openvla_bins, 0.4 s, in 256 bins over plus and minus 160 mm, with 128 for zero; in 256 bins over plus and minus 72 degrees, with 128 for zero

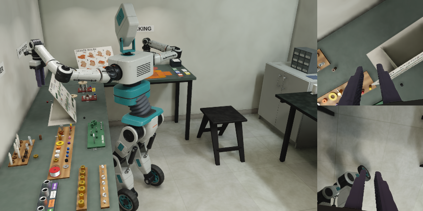R -106 -327 2584, 1 95 32, 97 -8 22, 19. L -765 -141 1835, -5 91 41, 17 -40 90, 29. Base. Camera 899, 1 -92 -39

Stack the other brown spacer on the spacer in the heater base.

128 128 128 128 128 128 38 110 189 97 127 109 115 58 128 128 128
